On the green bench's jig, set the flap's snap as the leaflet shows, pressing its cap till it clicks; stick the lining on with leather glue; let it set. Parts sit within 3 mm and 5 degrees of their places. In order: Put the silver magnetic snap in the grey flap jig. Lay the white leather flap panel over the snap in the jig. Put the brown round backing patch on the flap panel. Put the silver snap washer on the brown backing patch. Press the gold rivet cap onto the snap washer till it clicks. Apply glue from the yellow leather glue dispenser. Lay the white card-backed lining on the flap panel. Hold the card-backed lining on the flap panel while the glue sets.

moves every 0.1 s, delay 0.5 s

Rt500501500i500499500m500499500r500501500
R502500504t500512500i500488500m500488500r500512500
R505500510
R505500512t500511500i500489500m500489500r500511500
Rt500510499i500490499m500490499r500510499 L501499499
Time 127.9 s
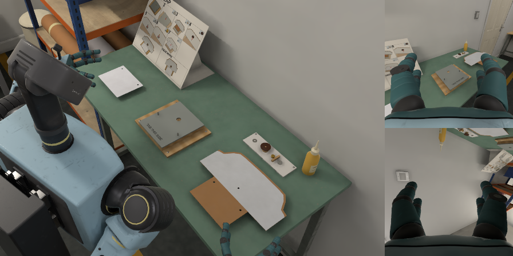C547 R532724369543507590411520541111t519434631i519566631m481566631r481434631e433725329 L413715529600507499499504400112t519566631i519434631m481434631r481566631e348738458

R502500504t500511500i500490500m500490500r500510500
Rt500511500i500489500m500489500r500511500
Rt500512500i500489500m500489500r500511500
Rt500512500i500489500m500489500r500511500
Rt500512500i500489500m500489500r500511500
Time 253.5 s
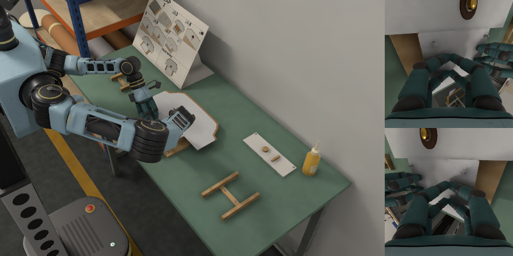C547 R472778507469583546547555431000t519494632i519505630m481504631r481492631e468690421 L457778527532582453546443432000t519508631i519496630m481495630r481507631e364738566

Ri500497499 Lt500498499i500502499
Ri500498499m500497498 Lr500495498
hold
Lt500498499m500501500r500496498
Rr500504498 Li500502499
Rt500502498
Ri500499499
Rt500502499
Li500501499
Rm500498499 Lt500498499
Rr500503499 Lt500499499m500500499r500496498
Lm500500499
Lm500499500
Rt500502499 Lm500500501
Li500501500m500500501
hold
Lr500497499
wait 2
R500489497t500498501i500503501m500501500r500500499 L496490503501500500500t500501501i500498501m500497501r500499500
R503476493500499498500t500478506i500523507m500522506r500481505 L493477506502501499500t500521506i500478507m500477507r500520506
R505464487502496493500t500450505i500550506m500550505r500454504 L488465510506503496500t500544505i500450506m500450506r500549505e493495517
R506460480503493488500t500442499i500559500m500560500r500444500 L482460512511506493500t500552500i500440500m500442500r500559499e489493522
R506465477504491484500 L478465514515508491500t500541495r500546495
R506473476505489482500t500481494 L477473514516510490500
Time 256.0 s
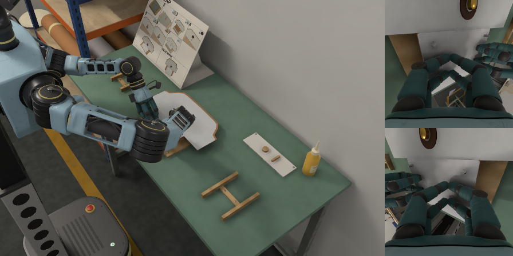C547 R472778507469583546547555431000t519493630i519506629m481504630r481491631e468690421 L457778527532582453546443432000t519509630i519495629m481494629r481507631e364738566

R506480477505489481500i500509496 L478480514517511490500t500508497i500490496r500509496
R506484478505488480500t500500499 L479484513517511490500i500497498m500497498
R506485478505489480500i500500499m500501499r500499499 L479485513518511489500
R506486477505489480500t500501500i500499500 L478486513518511489500m500501500
R506485477505489480500 L478486513518511489500i500501500
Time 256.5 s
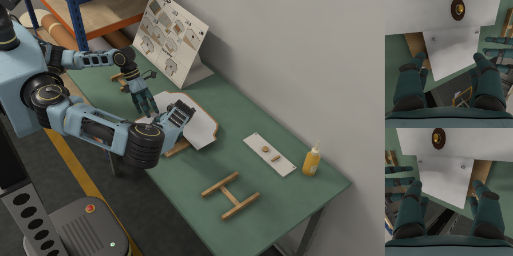C547 R474765500477586546559550437111t519434633i519563633m481561634r481439633e463684408 L452765532536585461538449423109t519563633i519438634m481438633r481562634e360736573

R505485477505488480500 L478486513518511490500t500499500
R505486477505488480500 L478486513518510490500r500499500
R506486477505488481500t500501500i500499500m500499500r500501500 L479487513517510490500
R506486477505489481500 L479487513517510489500
R506487478505489481500 L479487512517510490500
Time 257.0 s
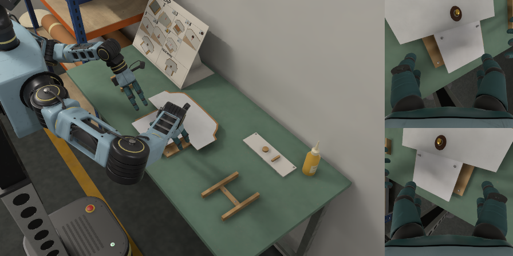C547 R477759491493587550580535450111t519433631i519567631m481567631r481433631e454683396 L444759538545586476518465408112t519567631i519433631m481433631r481567631e351734581

R505489481505491483500 L481489511515509491500
R503491485504492487500e476504486 L485491509512507493500
R502494490502495491500 L491494506508505495500
hold
hold
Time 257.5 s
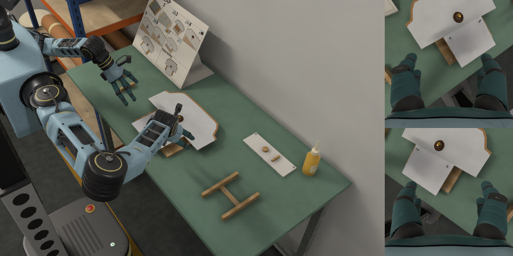C547 R480753482508583555593513466111t519434631i519566631m481566631r481434631e442683386 L437754543555583489501486401112t519566631i519434631m481434631r481566631e342730587

R499499499500500500500 L498500501500500500500
R499499500
hold
hold
hold
